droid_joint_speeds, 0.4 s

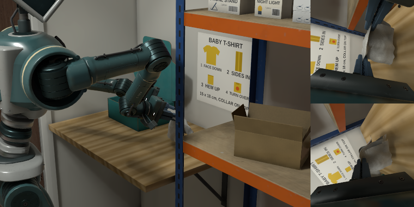R joints 99 3 -137 102 -162 77 57, 551 -25 147, 93 1 -38, -37 18 -91, 3. L joints 48 37 -68 99 18 -31 -42, 589 58 148, 75 -52 -41, -37 18 -91, 3. Torso joints 438. Base. Camera -309 -1460 754, 45 83 -31, 88 -48 -1

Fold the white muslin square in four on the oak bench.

[-0.13, -0.11, -0.13, -0.15, -0.08, 0.02, 0.11, 1.00, -0.16, -0.06, 0.05, -0.14, -0.19, 0.17, 0.03, 0.97, -0.005, 0.000, 0.000, 0.000]
